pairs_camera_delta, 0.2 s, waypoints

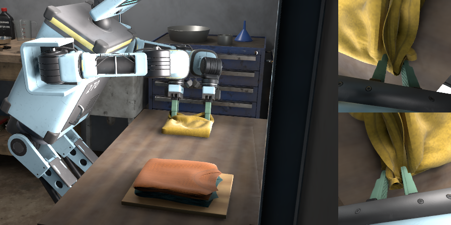R 22 13 1677, -6 100 -2, -16 -3 -99, 27. L 153 21 1657, -7 100 -2, 14 3 99, 27. Base. Camera 575, 1 -95 -32

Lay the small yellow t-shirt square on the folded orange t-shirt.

R: position x=+0 y=+3 z=-3 rotation rx=-1.8 ry=-0.1 rz=+0.1 grip=-4 | L: position x=+0 y=+3 z=-2 rotation rx=-1.8 ry=+0.0 rz=+0.1 grip=-5 | base forward=+0 left=+0 turn_left=+0.0
